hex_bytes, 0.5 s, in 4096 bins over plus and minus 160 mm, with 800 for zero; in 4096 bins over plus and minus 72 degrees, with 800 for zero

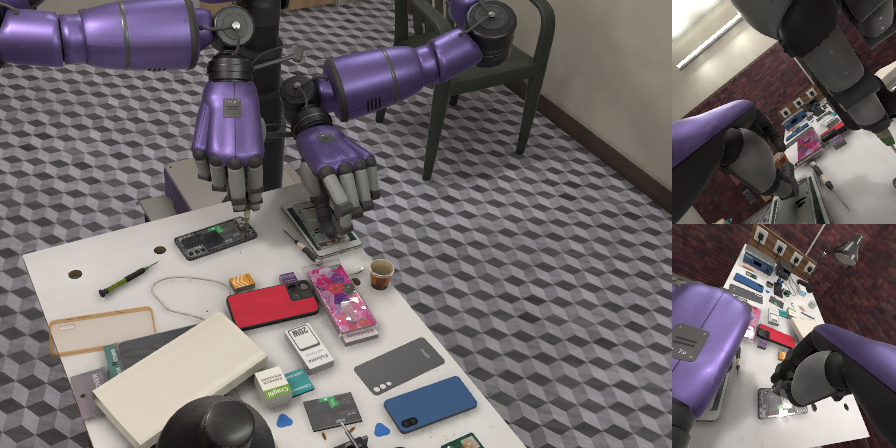R -97 1021 1298, 4 100 3, 7 3 -100, 0, tips 28 74 217, 42 90 220, 10 87 218, -18 75 98, -39 73 89. L 93 1067 1246, 25 78 -57, -31 62 72, 12, tips 29 -54 196, 30 -110 198, 11 -76 130, -17 -70 116, -37 -69 104. Camera 1126, 5 64 77, 100 -8 0

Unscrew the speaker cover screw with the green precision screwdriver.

7F680086B800800800FFF8008008008008008008008008008008008008008008008008017FF800800800ED8800800800800800800800800800800800800800800800
